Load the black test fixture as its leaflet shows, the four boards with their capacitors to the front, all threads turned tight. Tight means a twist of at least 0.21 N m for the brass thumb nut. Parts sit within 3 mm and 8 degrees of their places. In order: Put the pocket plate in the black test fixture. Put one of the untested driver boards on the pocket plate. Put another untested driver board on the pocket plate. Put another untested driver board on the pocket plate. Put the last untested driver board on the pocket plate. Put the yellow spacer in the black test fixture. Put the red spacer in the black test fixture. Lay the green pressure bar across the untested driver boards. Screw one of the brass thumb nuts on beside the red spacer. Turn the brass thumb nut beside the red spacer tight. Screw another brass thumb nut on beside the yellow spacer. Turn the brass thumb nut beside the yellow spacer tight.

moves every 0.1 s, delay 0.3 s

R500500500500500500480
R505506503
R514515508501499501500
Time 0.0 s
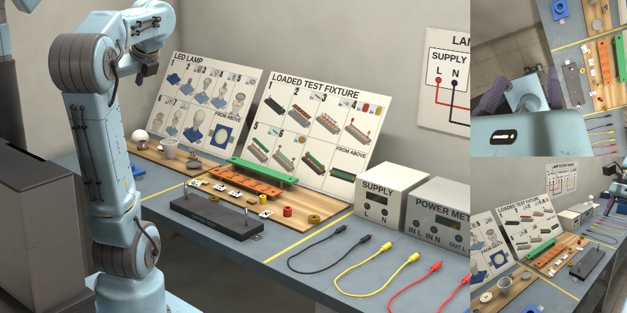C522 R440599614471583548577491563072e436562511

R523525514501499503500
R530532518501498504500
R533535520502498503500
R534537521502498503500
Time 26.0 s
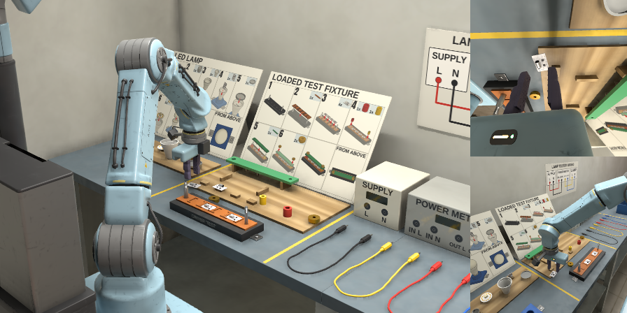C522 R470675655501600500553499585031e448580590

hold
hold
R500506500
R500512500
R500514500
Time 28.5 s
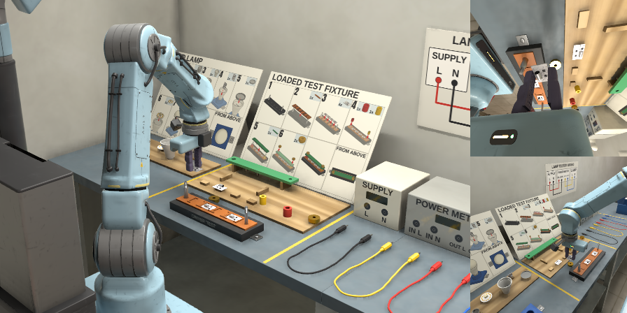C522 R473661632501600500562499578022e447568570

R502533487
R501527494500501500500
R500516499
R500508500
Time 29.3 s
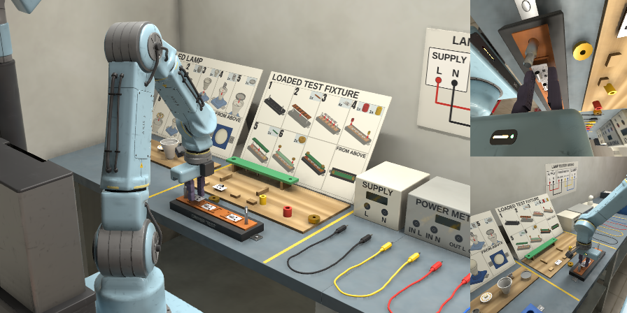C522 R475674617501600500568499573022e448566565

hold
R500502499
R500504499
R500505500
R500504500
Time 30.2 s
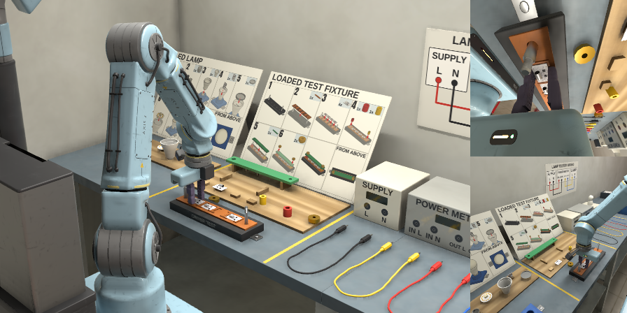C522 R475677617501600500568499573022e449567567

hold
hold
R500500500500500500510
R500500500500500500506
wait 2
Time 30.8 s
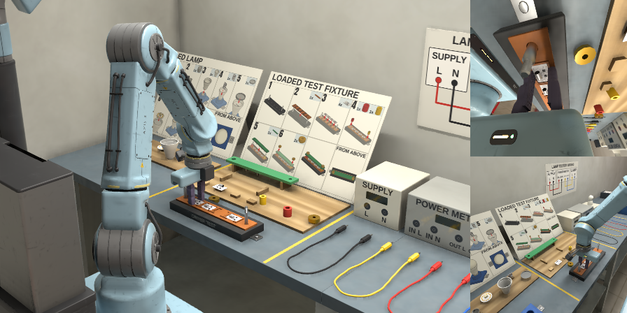C522 R475677617501600500568500573022e449567568

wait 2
R501499501
R501497501
R501491501
R501485502500500500503
R505484510
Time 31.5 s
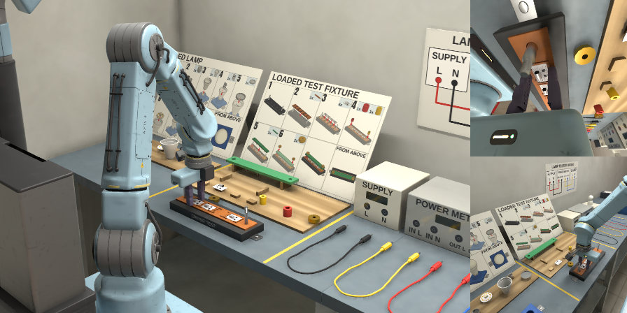C522 R476677617501600500568499573028e449567568

R511488520
R517496532
R520503538
R522505542
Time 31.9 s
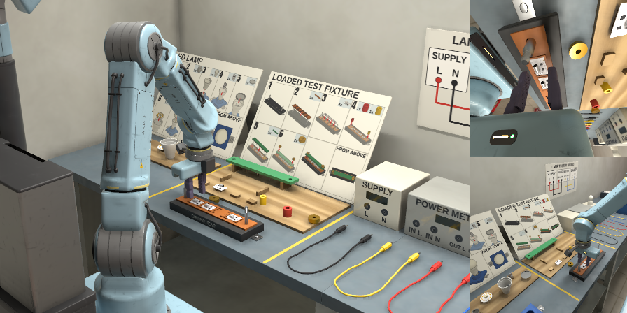C522 R476672619500600500568499573031e449566565

R522505541
R517504533
R512503523501500500500
R506503512
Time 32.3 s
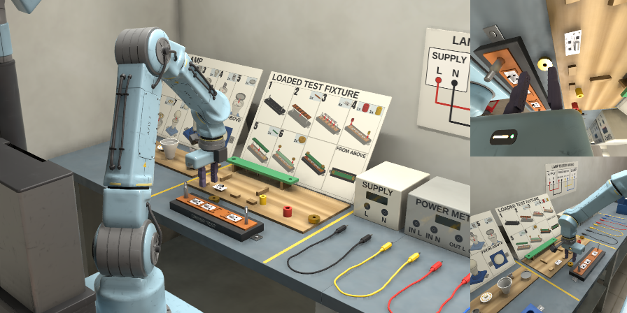C522 R485672635501600500569500573031e452572578

R502504504
R500503500
R500503499
hold
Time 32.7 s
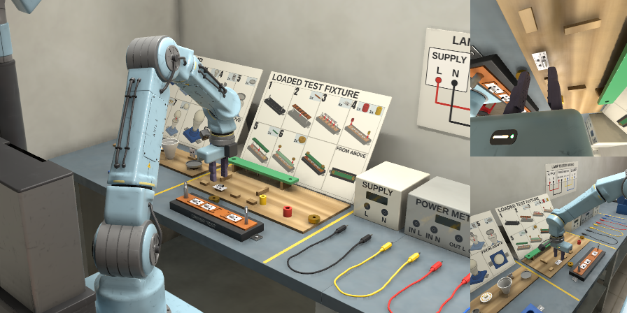C522 R490673646500600500569500573031e455578587

R500500500
hold
hold
R500506500
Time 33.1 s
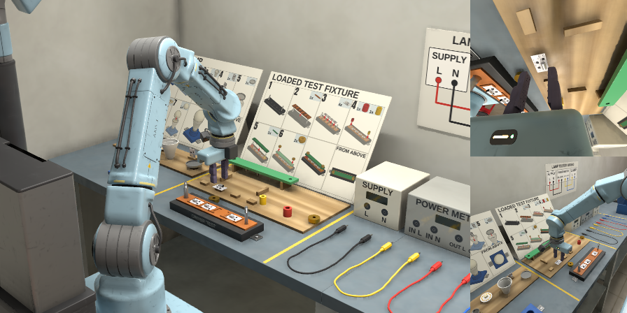C522 R490674646501600500569499573031e455578587

R500513501
R500514501
R500511500
R499507499
R499503499500501500485
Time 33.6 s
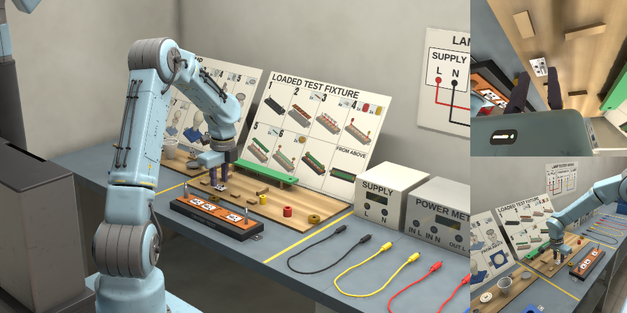C522 R490678646501600500569499573031e455579588

R499500499
R499500499
hold
hold
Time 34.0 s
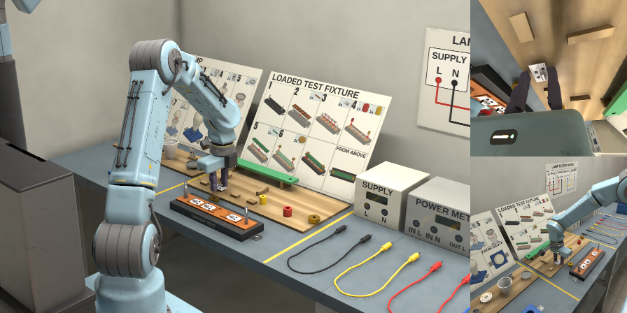C522 R490680646501600500569499572027e456580590

R500500500
R500500500500500500490
hold
hold
hold
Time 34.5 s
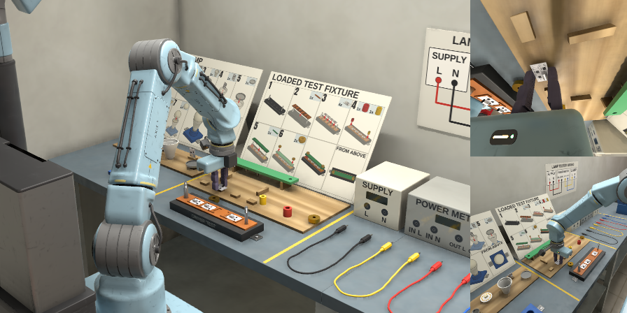C522 R490680645501600500569499572022e456580590

hold
R500492500
R500484499500498500500
R500482494500488500500
R500485487500476500500
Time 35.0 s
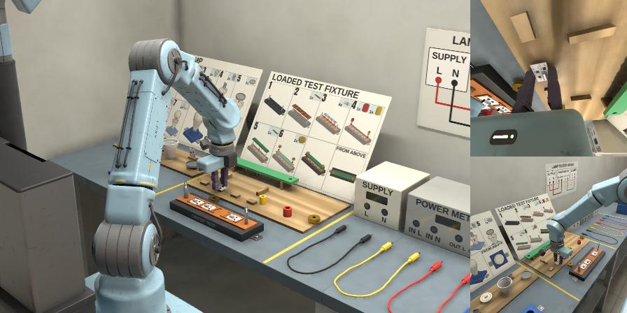C522 R490680645501600500569499572022e456580590

R499491481500465500500
R499496478500458500500
R499499477499455500500
R498499476499455500500
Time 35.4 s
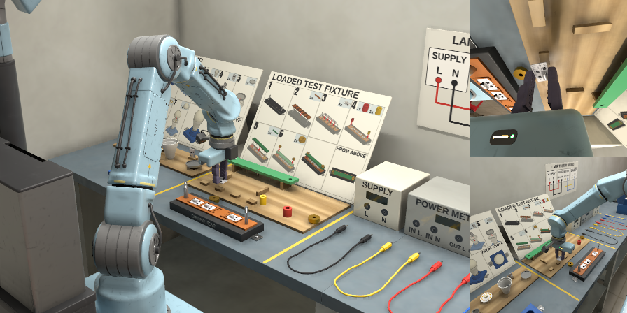C522 R490674643500600500559499581022e456576584

R498499475500454500500
R499498476500454500500
R499498477500455499500
R499499476500454499500
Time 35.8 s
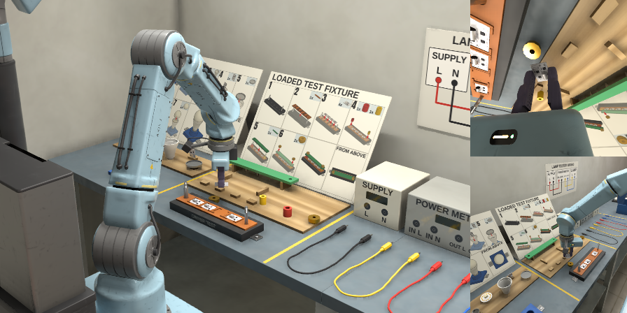C522 R489672634500600500500500600022e460572575

R499499476500455500500
R499499476500455500500
R499498476500455500500
R499498475500454500500
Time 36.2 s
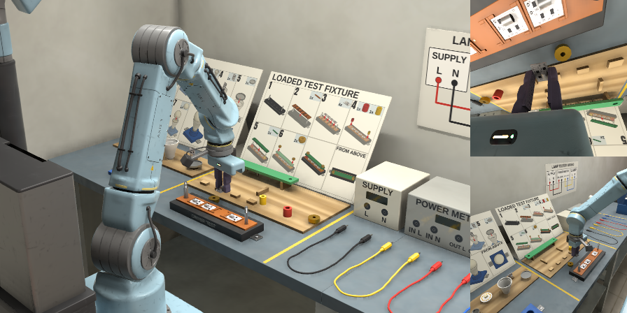C522 R489672622501600500429500571022e462568566

R499499476500454500500
R498499476500454500500
R499499476500455500500
R499500477500458500500
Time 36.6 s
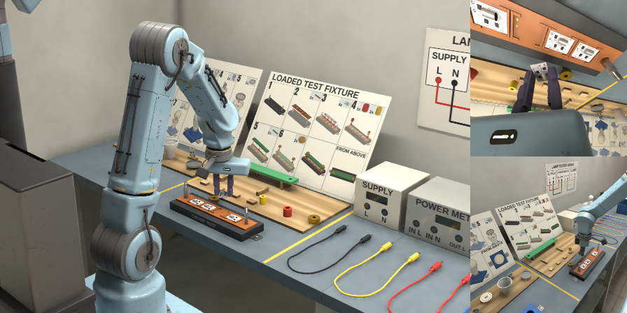C522 R488671611500600500400500510022e462565557

R499505481500465500500
R499509488500476500500
R500509494500487500500
R500506498
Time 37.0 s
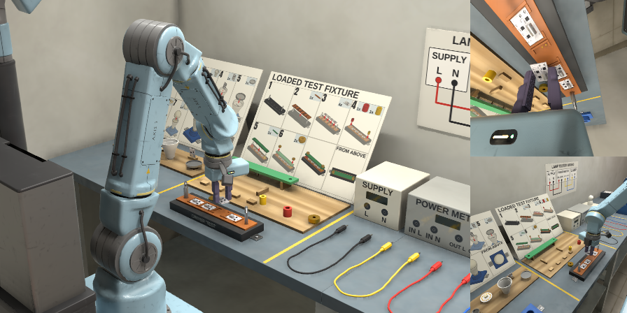C522 R488671601500600500416500445022e461563549

R500504500
R500503500
hold
hold
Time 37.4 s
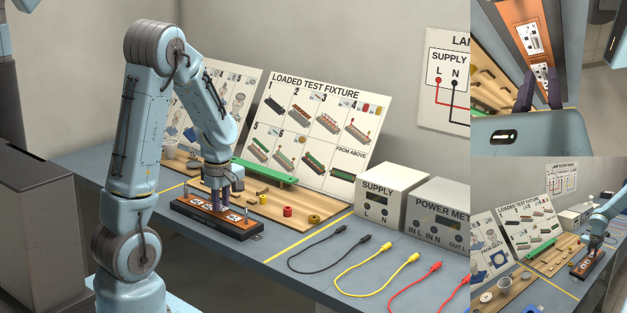C522 R488674597500600500431500427022e462563549

hold
R500502500
R500504501
R500505501
R500503500500500499500
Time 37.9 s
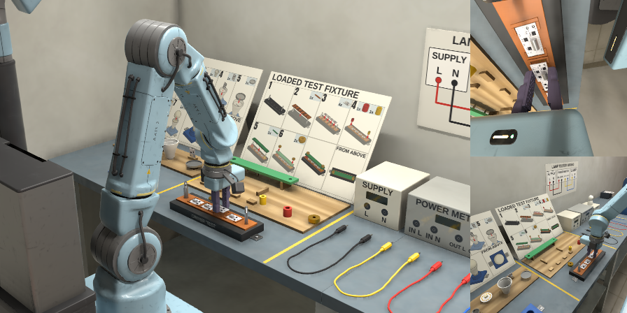C522 R488675597500600500431500428022e462564550

R500502500
R500502500
hold
hold
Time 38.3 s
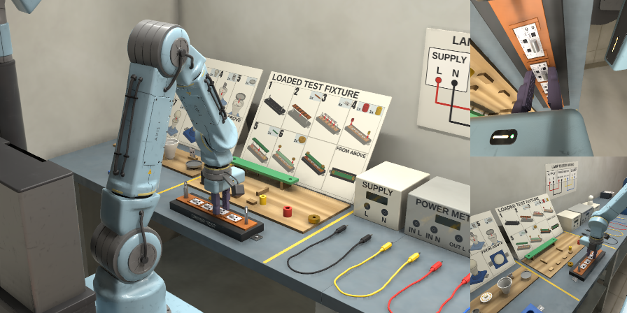C522 R488677597500600500431500428022e463564551

hold
R500500500500500500510
R500500500500500500506
hold
hold
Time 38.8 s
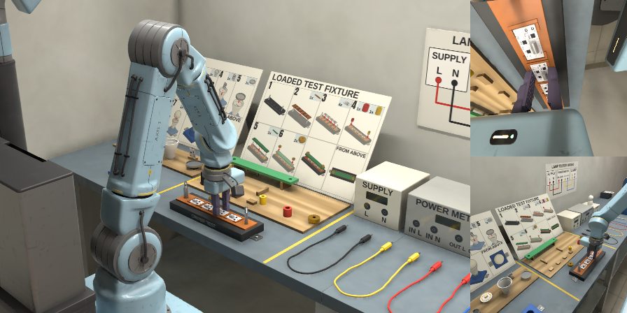C522 R488677597501600500431500428022e463564551

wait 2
R500500499
R499497499
R499490499
R501484501500499499497
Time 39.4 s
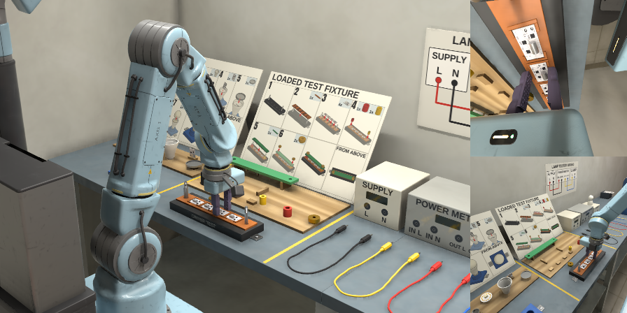C522 R488677597501600500431500428028e463564551

R507484505499495495500
R514488510499490489500
R522493515498485484500
R527498518496482480500
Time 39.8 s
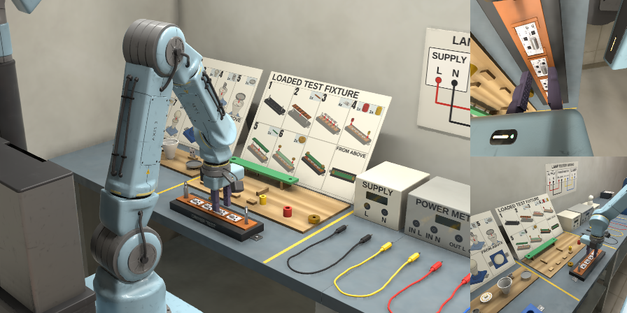C522 R488673597501600500431501427025e461563549

R529501520494481478500
R528501520493481478500
R528500520492482479500
R529500520490482478500
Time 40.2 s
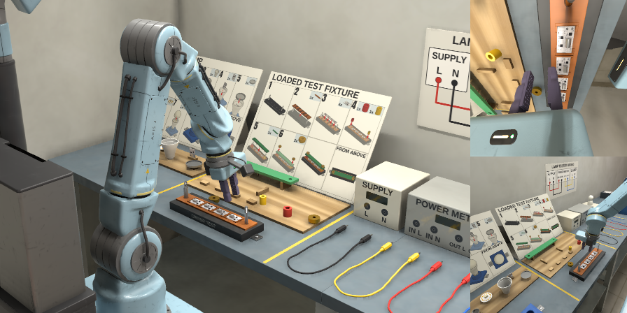C522 R497670603524597499449512415025e460563551

R528500519489483478500
R526501519489485479500
R521506514490489484500
R514510510493492489500
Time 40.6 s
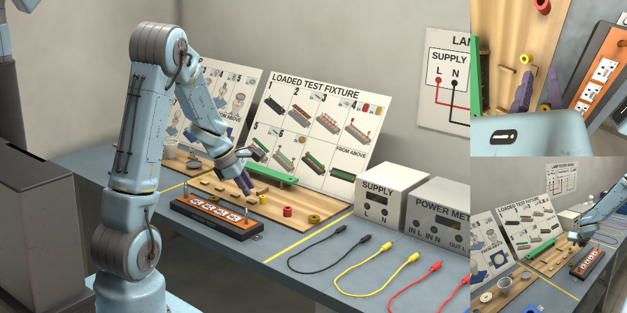C522 R509670612554584499479512403025e462567562

R507508504496496494500
R502505501
hold
hold
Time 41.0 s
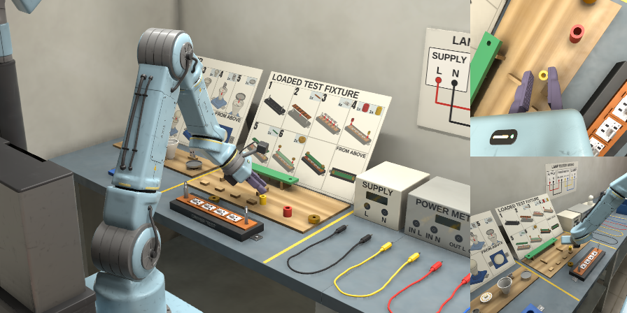C522 R518672619572569500498501400025e463572573

hold
R500507500
R500513500
R500514500
R499511500500500500486
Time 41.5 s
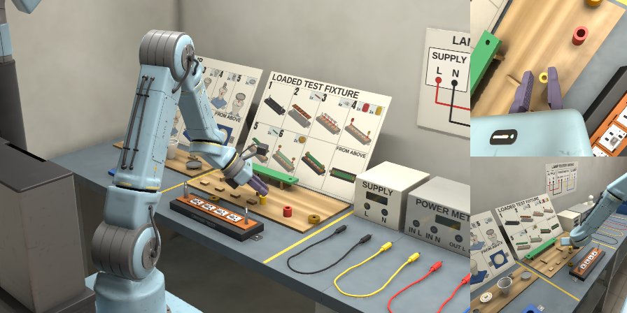C522 R519673619574568499499500400025e464573575

R499507501
R500503502
hold
hold
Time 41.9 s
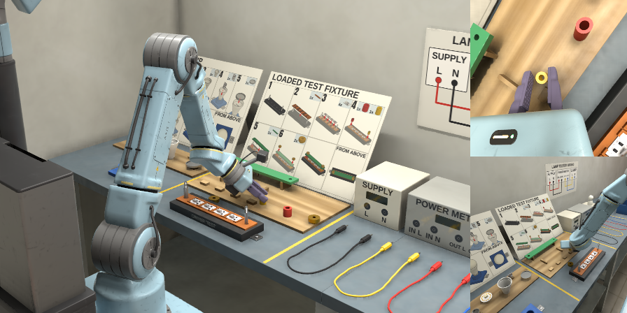C522 R518679619574568499499500400025e465575579

R500500500500500500493
hold
hold
R500492500
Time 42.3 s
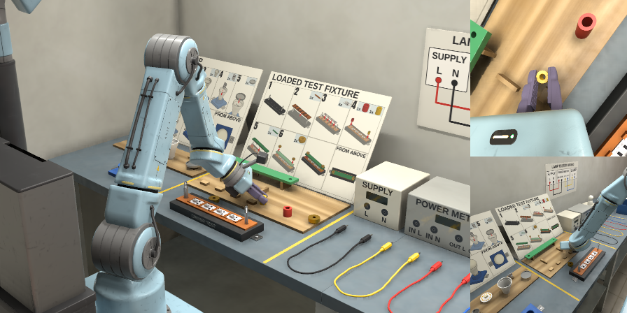C522 R518679620574568499499500400016e465576580

R499483499
R496478491500504501500
R493477481500509502500
R489477468500514502500
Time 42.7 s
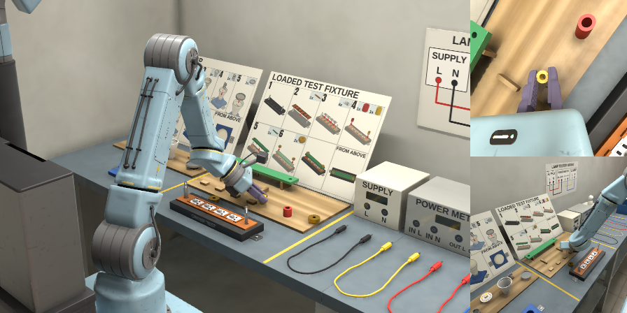C522 R518678620574568499499500400016e465575579

R486478458500518502500
R485479455500520501500
R485479454499521500500
R485481456498521499500
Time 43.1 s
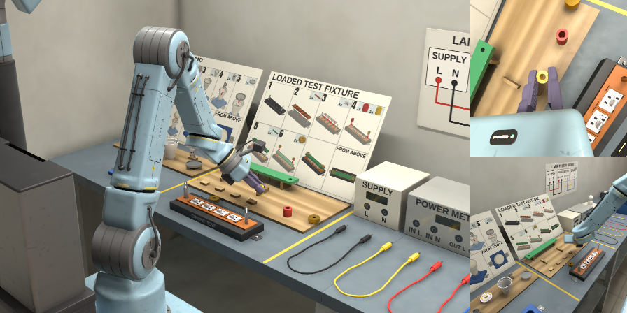C522 R515668611572569491487500401016e461569569

R485485457498520498500
R488498468499514498500
R493510481499509499500
R498512492
